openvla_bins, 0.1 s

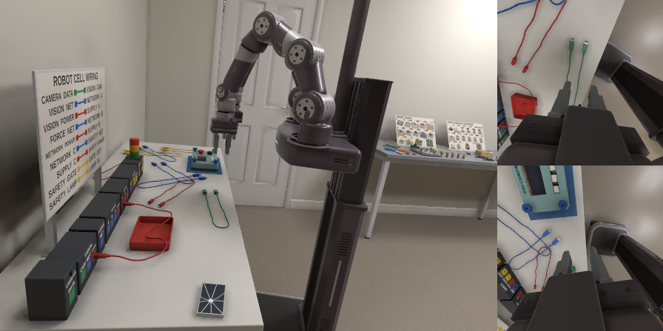R -92 -137 1478, -14 95 29, 96 6 27, 36. L -107 -58 1226, -12 95 28, 96 4 27, 35. Base. Camera 1322, 12 -95 -29

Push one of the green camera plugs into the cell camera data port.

126 128 128 128 128 128 98 126 128 128 128 128 127 96 129 128 128
